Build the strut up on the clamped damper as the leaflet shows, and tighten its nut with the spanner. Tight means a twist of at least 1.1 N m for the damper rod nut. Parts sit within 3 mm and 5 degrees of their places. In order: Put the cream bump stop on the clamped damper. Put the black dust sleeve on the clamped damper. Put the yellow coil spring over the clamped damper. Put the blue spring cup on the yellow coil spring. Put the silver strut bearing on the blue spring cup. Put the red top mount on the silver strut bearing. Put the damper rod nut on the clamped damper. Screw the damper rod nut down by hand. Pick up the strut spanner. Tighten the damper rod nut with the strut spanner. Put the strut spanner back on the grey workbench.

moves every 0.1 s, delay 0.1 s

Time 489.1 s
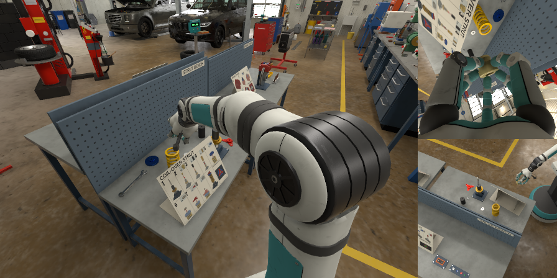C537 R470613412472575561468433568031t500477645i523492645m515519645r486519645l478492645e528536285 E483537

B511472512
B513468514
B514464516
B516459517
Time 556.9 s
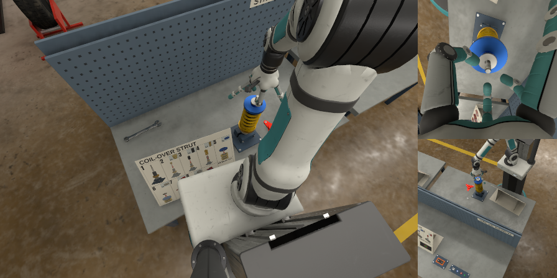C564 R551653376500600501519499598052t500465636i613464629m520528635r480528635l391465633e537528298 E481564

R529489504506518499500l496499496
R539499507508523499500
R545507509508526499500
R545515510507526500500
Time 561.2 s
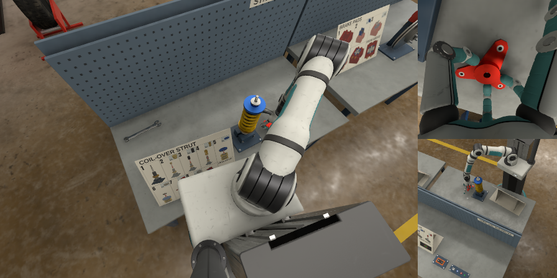C564 R593743389500600500598500518052t500465636i613464629m520528635r480527635l391465633e573587352 E481564

Rr503496498
R500499499m497496499r503496499
Rt500501500m497496500r499501500
Rt500497502m497496500
Rt500499500m499499499r502498499
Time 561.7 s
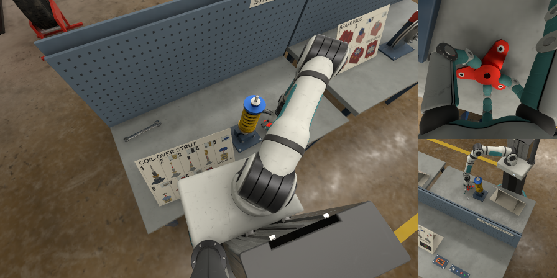C564 R593744389500600500598500518044t500469634i613464629m517523633r482525633l391465633e573588352 E481564

Rt500503498i497501503m498498497r504495497l498499498
Rt500506496i494502505m497496496r505493496l502500501
Rt500507497l505501504
Rt500507496i494502505m497495498l505502504
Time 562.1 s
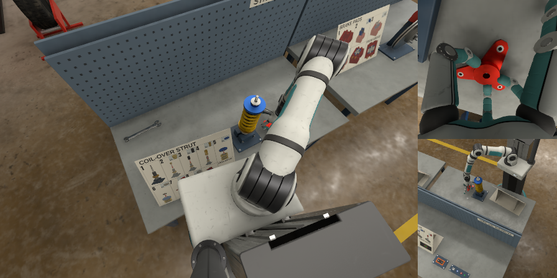C564 R593744389500600500598500518042t500468634i608465633m516522632r483523632l396466636e573588352 E481564

Ri494502505l503501503
Ri494502504l502501501
Ri494502504
Ri493502504l502501502
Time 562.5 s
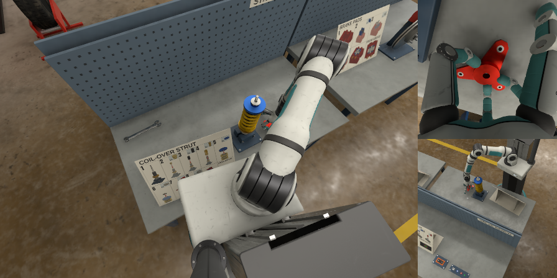C564 R593744389500600500598500518041t500468634i601468638m515521632r483523632l400467640e573588352 E481564

R499498499i493502504l505502503
R499494499i493502504
R500488499
R500479500500499500500i495501503m498496498l503501502
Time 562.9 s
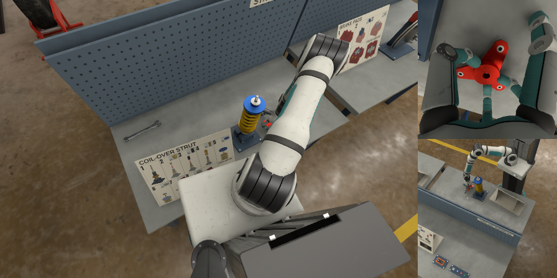C564 R593742389500600500598500518041t500468634i594469642m515521632r483523632l405469642e573587351 E481564

R499470500500497500500i495501503l503501502
R498459502500492500500
R498451504500488500500i498501501l501500500
R497447507500487500500
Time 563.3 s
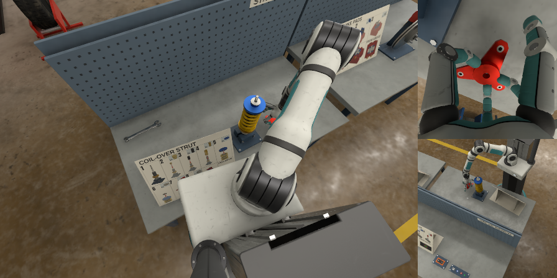C564 R592728390500600500596500527041t500468634i589471645m515521632r483523632l407470644e571577348 E481564

R496447509499486500500
R494448510499484500500l502501501
R493449510499483500500
R492449510500483500500
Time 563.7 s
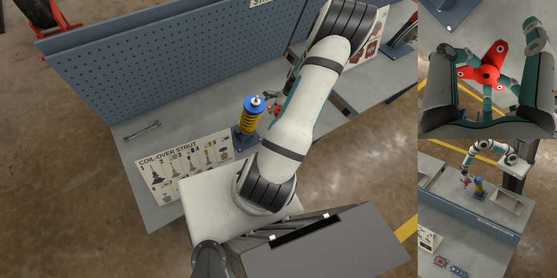C564 R590705394500600500588500548041t500468634i589471645m515521632r483523632l408470644e565561341 E481564

R491449510500482500500
R488449509499480500500
R486449508499479500500
R485449506500478500500
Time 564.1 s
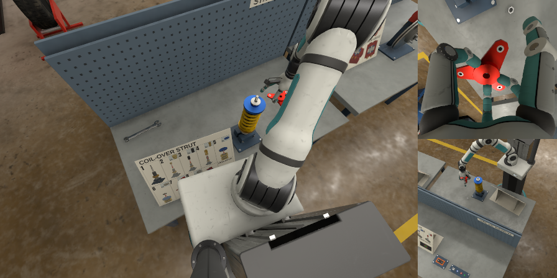C564 R586682399501600499570500572041t500468634i589471645m515521632r483523632l409471645e558550333 E481564

R482450503500477501500
R479452500499475501500
R476454497499474500500t500507495m499495498r503495498l501500500
R471458491499472500500
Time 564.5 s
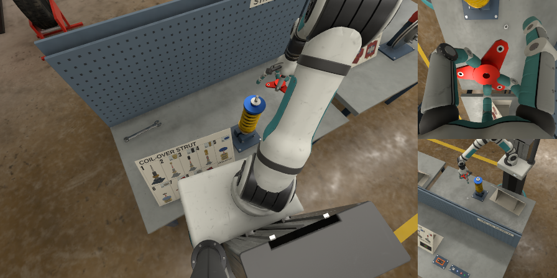C564 R578661400501600499539500592041t500468634i589471645m515521632r483523632l410471645e550540323 E481564

R467463485499471500500
R465471479499470501500
R464481474499469501500
R465493470499469501500
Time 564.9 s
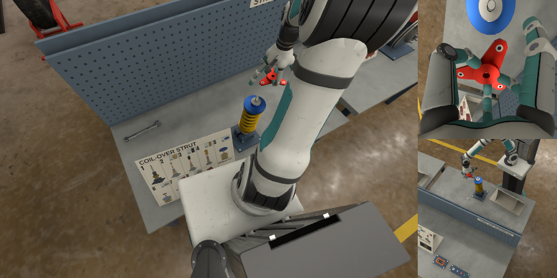C564 R563647393501600499494501600040t500469633i589471645m516520632r484523632l411471645e542532311 E481564

R467503469499471500500
R475507473499476500500
R483507480500483501500
R492504490500491501500
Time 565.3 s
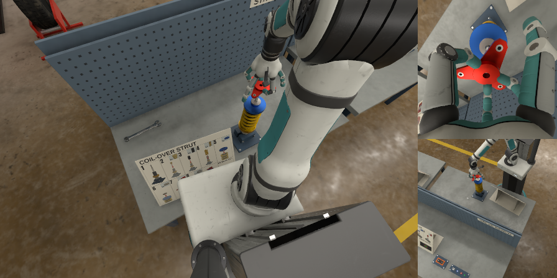C564 R550648381502600498455502589040t500469633i589471645m516520632r484523632l411471645e537528300 E481564

R498501497
hold
hold
hold
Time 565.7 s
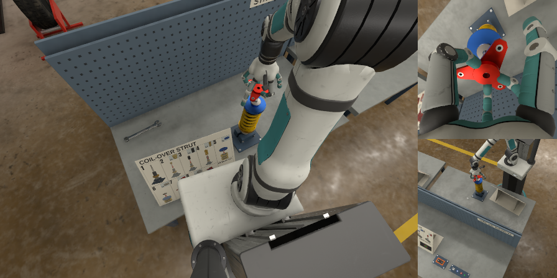C564 R549649380502600498451502587040t500469633i589471645m516520632r484523632l411471645e536528298 E481564

hold
R501499499
R501500499m497496498r503494497
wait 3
R501500494500501501500
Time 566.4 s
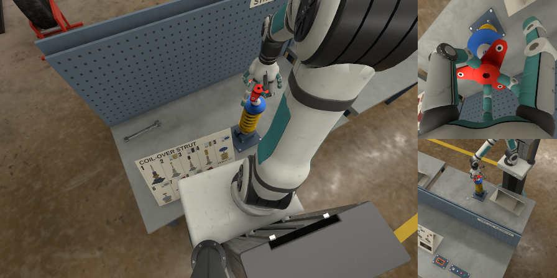C564 R549649380502600498451502587040t500469633i589471645m516521632r484523632l411471645e536528298 E481564

R501502488500502501500
R501505490
R501508494500501500500
R501510497
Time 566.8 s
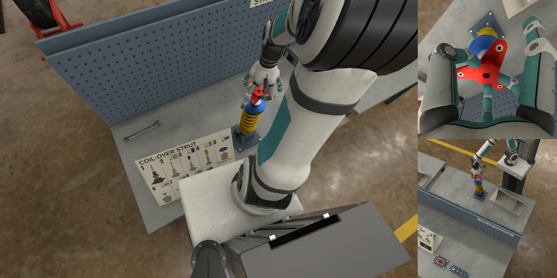C564 R549651377501600498452502588040t500469633i589471645m516521632r484523632l411471645e536527297 E481564

R501510499
R501513500
R500516499
R500515499
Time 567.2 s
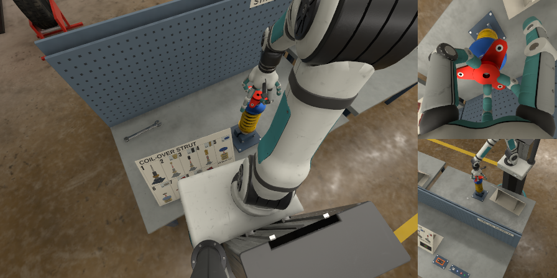C564 R549656376501600498453502588040t500469633i589471645m516521632r484523632l411471645e537528300 E481564

R501510499
R501504499
hold
hold
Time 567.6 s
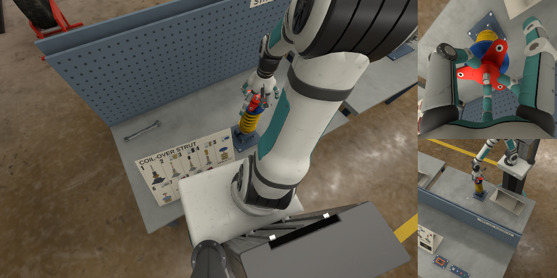C564 R549661376501600498453502588040t500469633i589471645m516520632r484523632l411471645e537529303 E481564

Rt500503499m498498499r502497499
Rt500500501m500499500r501500500
R500499499m500501500r500501500
R500498499t500499501m501501500r499501500
R501496499
R501494500t500499502m501501500r499501500
R500492500t500498502
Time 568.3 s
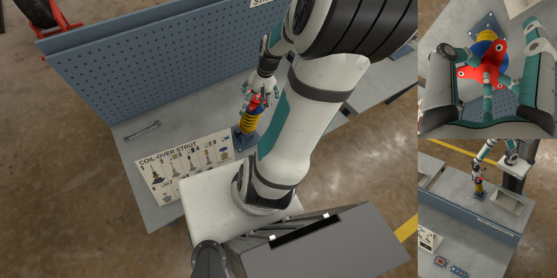C564 R549660376501600498453502588044t500467635i589471645m517522633r483524633l411471645e537529302 E481564

R500491499t500499501
R501494499t500500499i511496494m502504501r498502501l489497494
Ri515495491l485495491
Ri518494488m502504501l484495490
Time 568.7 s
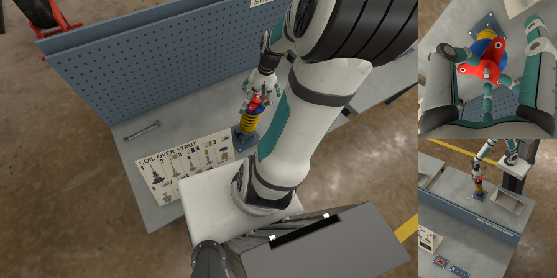C564 R549657376501600498453502588047t500467635i594469643m518524633r482526633l405469642e537528301 E481564

Ri512496491m501502501r499501501l488496491
R500498499t500502498i510497492m499499499r501499499l490497492
R500492499t500506498m497496499r503496499
R502485500500499500500t500505499
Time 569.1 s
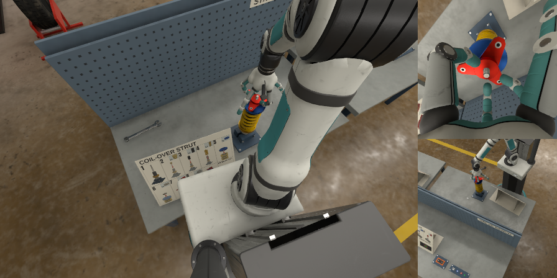C564 R549657376501600498453502588048t500468633i610464631m519526633r481526633l389464631e537528300 E481564

R509482503502494500500m497497500r502496500
R518484506504487500500m497496500r503496500
R528491512505482499500
R536498518506479497500t500503500
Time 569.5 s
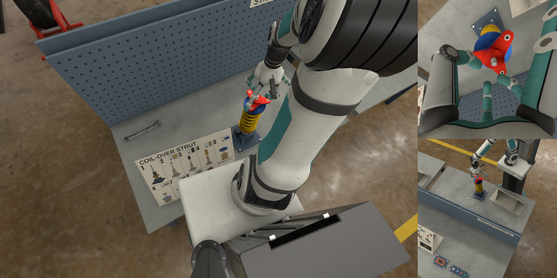C564 R555650379501600502441499581037t500472633i612464630m515521633r485521633l387464629e537527296 E481564

R540506523507477495500t500503499m499499499r501499499
R541513526508476494500t500505498i497501503m498498498r502498498l502500502
R537521527507475493500t500500499i501500499m500499500r500499500l500499500
R531527527507475492500t500501499i499500500m499498499r501498499l501500500
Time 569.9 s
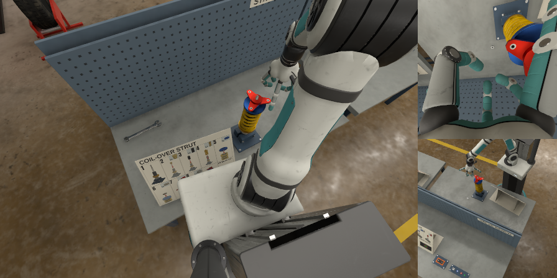C564 R572654390505599514416497555031t500476632i612464630m514519632r486519632l388464630e542529303 E481564

R523533527507476491500t500500501i501500499m501501501r499500501l499500499
R516538526506477491500i503499497l498500498
R508543524505478492500i504499496l497499497
R501546520504479492500l497499497
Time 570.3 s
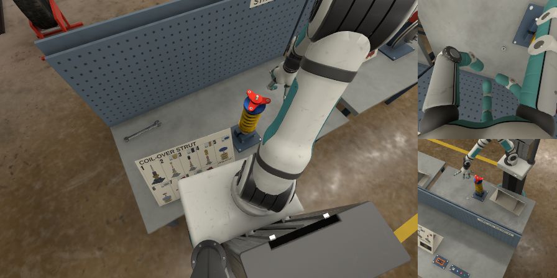C564 R581669402509597524402504521031t500476632i610464632m514519632r486519632l390464631e548536317 E481564

R495547518503481493500i503499497r500501500
R490547515502483495500l497499497
R487548513500484496500
R484548511498486497500
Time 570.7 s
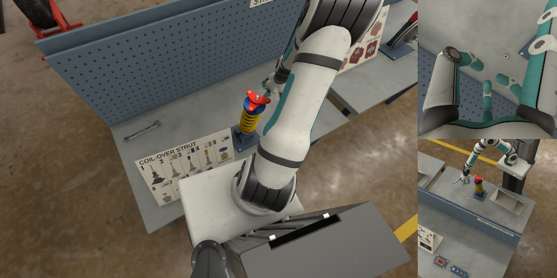C564 R579690410510595530401513493032t500476633i611464631m514520633r486519632l389464631e553547332 E481564

R482547509496488499500
R481546507493489500500
R480546506491491501500
R479545506490492502500
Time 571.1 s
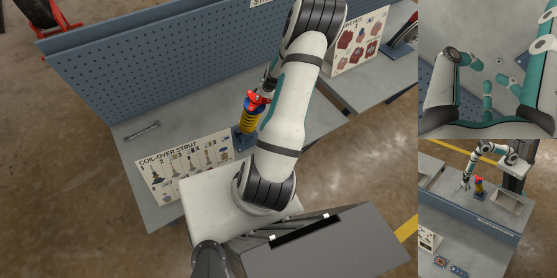C564 R571712414507597522404513473032t500476633i611464631m514520633r486520632l389464631e553562346 E481564

R478545505489493503500
R478543504488493503500
R482535502490495502500
R487524501493497502500
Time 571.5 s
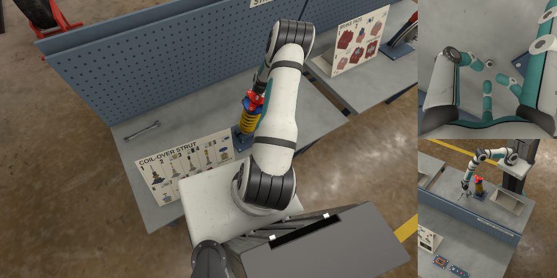C564 R562732415501600505408503462032t500476633i611464631m514520633r486520632l389464631e550581357 E481564

R494511500496498501500
hold
R500499500
hold
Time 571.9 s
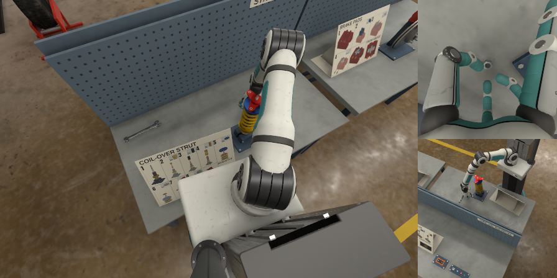C564 R559737416500600500409500459032t500476633i611464631m514520633r486520632l389464631e549588360 E481564

R500500499
R500504499500501500500
R500509499
R499513499
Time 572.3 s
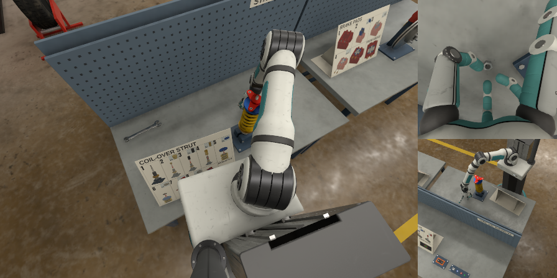C564 R559738416500600500408500460032t500476633i611464631m514520633r486520632l389464631e549589361 E481564

R500514499501501500500
R500513499
R500509499
R500505499
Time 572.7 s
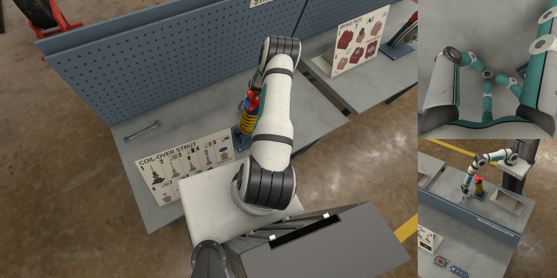C564 R559744415500600500408500461032t500476633i611464631m514520633r486520632l389464631e549595362 E481564

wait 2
Rt500501500i502499498m499499500r501499500l499500498
Rt500505500m497496500r503496500
hold
Rt500504500m497496500r503496500
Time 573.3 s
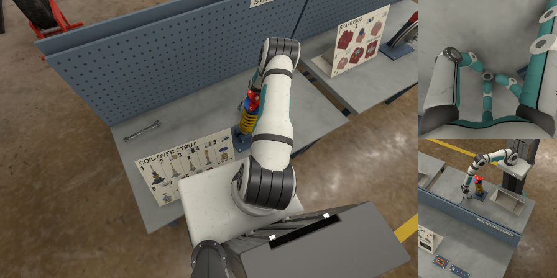C564 R559745415500600500408500461029t500478632i612464630m513518632r487518632l390464632e549596362 E481564

Rt500504500m497496500r503496500
Rt500504500m497496500r503496500
Rt500504500m497496500r503496500
Rt500501499m499499499r500499499
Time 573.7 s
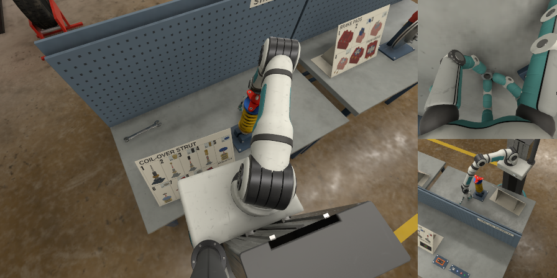C564 R559745415500600500408500461017t500483633i613463630m510514633r490514633l391465633e549596362 E481564

Rt500502497i498501502m499498497r501498497l498499498
Rt500504497i494502505m498497497r502498497l502500502
Rt500504497i492502507m498498498l505501504
Ri492502506m498497499l506502505
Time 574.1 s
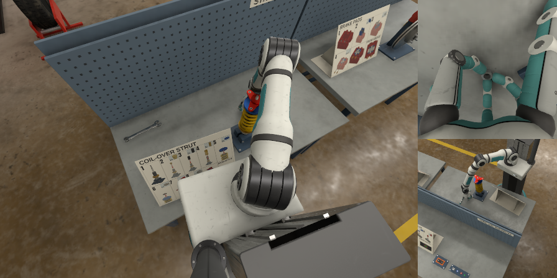C564 R559745415500600500408500461017t500484632i608465633m510513632r491513632l392465634e549596362 E481564

Ri493502505m498497498r502497499l506502505
Ri494502505l506502505
hold
R499500499
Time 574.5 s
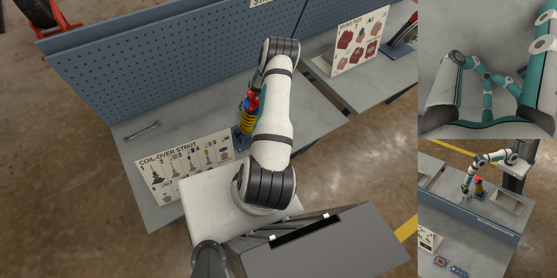C564 R559745416500600500408501461016t500484632i606466635m510513632r491513633l395466636e549596362 E481564

R499496499
R500490499500499501500t500503498i494502504r502497498l505502504
R500480499500497501500
R500469498500495500500i497501502
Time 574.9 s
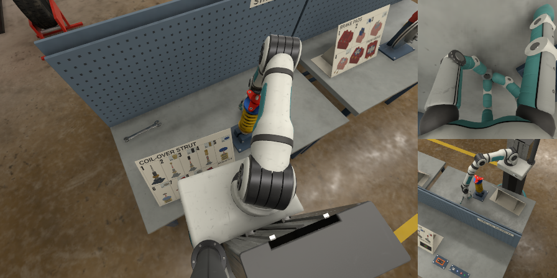C564 R559742415500600500408500460016t500484632i600467640m510513632r491513633l399467639e549594362 E481564

R501457498500490500500i495502503
R502449498500485500500
R503446498500483500500
R504446497499483500500i497501502
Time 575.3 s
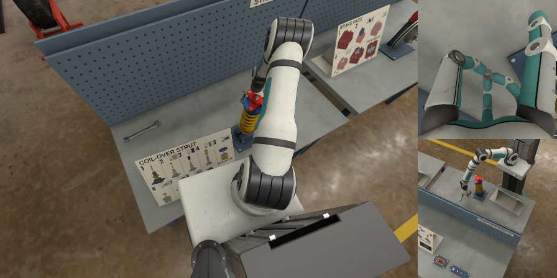C564 R560723415500600501417501444016t500484632i596469642m510513632r491513633l400468640e549579357 E481564

R504446497499484500500
R504446496499486500500
R504447494499487500500
R504447492500488500500i500500499r502497497
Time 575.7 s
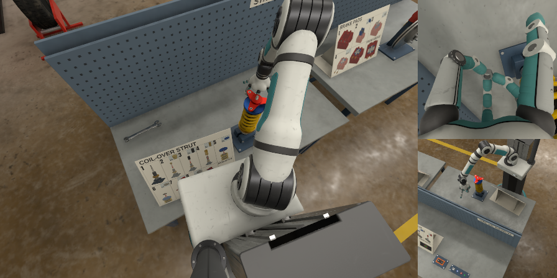C564 R562699414500600500432500427016t500484632i593470644m510513632r491513633l400468640e548562348 E481564

R503447491500489500500
R502447489499490500500
R501448485499492500500i497501501r502498498
R500450481499494500500
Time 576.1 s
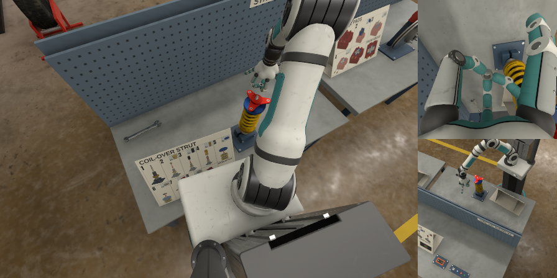C564 R563676410500600500445500416016t500484632i593470643m510513632r491513632l400468640e546548335 E481564

R497452477499494500500
R493455472499495500500
R488462466500496500500
R484471460500496500500
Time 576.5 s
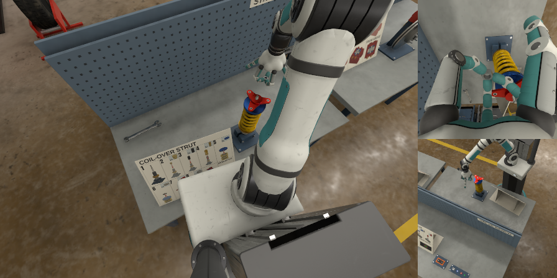C564 R561655399501600500452500412016t500484632i590471644m510513632r491513632l400468640e543536319 E481564

R480483455499495500500
R479494455499495500500
R482502463499496500500
R487505474
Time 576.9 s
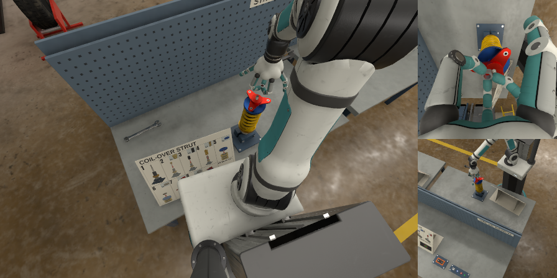C564 R552649380501600500459501409016t500484632i590471644m510513632r491513632l400468640e538528300 E481564

R493504486499499500500t500503499r501498499
Rt500502499i502499499m499498498l499499499
Ri504498498l498499498
Ri505498498m499498499l497499498
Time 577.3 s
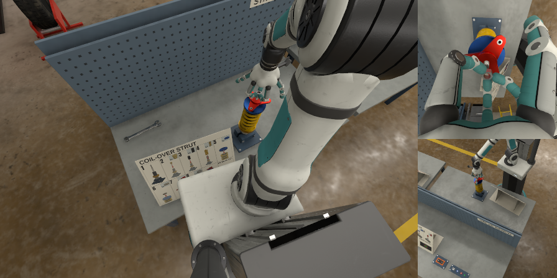C564 R549651375501600500460500408017t500484632i591471644m510513632r491513632l400468640e536527295 E481564

Ri504499498l496499497
hold
R501503500501500501500
R501510500503500502500
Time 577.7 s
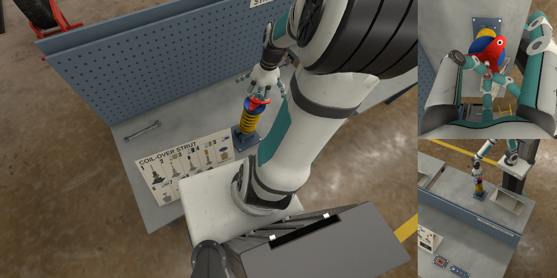C564 R549651375501600500460500408017t500483632i595469642m510513632r491513632l399467640e536527295 E481564

R501513500503500502500
R501511499
R500507499i501499499
hold
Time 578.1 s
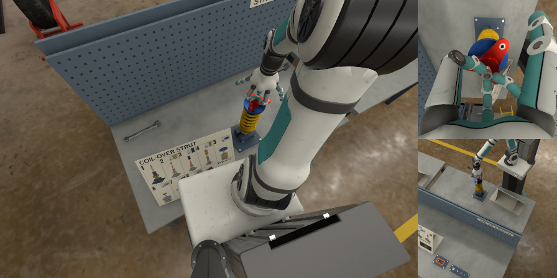C564 R549656376499600502460502408017t500483633i595469642m510513632r491513632l400468640e537527297 E481564

hold
hold
R501500499501503500500
R500501499501509500500
